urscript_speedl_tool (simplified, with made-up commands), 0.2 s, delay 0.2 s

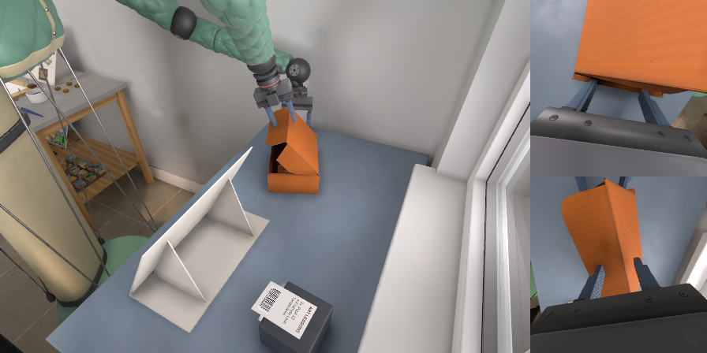R 42 499 873, 32 95 -3, 94 -32 -9, 52. L 93 615 1000, -4 91 -42, -100 0 10, 75. Base. Camera 700, -2 64 77, 100 4 0

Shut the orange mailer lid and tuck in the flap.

right: speedl(in_tool([0.005, -0.042, 0.092, 0.00, 0.00, 0.00]), a=5)
right: rq_move(134)
left: speedl(in_tool([0.000, 0.000, 0.000, 0.00, 0.00, 0.00]), a=5)
left: rq_move(82)
set_base([0.000, 0.000, 0.00])
